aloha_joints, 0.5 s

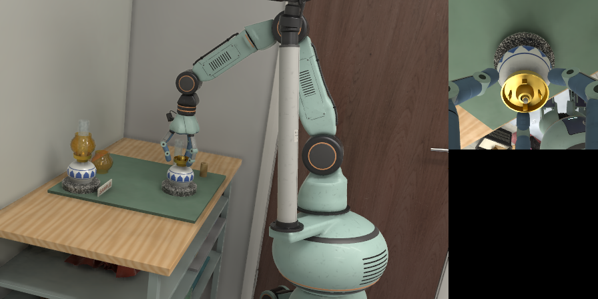R joints -35 10 113 -9 49 161, 334 239 121, 0 0 -100, -51 -86 0, 65, tips 0 -40 147, 35 21 146, -35 20 146. Torso joints 161. Base. Camera -903 1182 640, 71 -64 -29, -64 -76 12
[-0.618, 0.169, 1.966, -0.152, 0.850, 2.816, 0.46, 0.000, -0.040, 0.147, 0.035, 0.021, 0.146, -0.035, 0.020, 0.146, 0.161, 0.000, 0.000, 0.000]

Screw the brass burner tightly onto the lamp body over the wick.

[-0.622, 0.166, 1.970, -0.152, 0.850, 2.137, 0.46, 0.000, -0.041, 0.147, 0.035, 0.021, 0.146, -0.035, 0.020, 0.146, 0.161, 0.000, 0.000, 0.000]
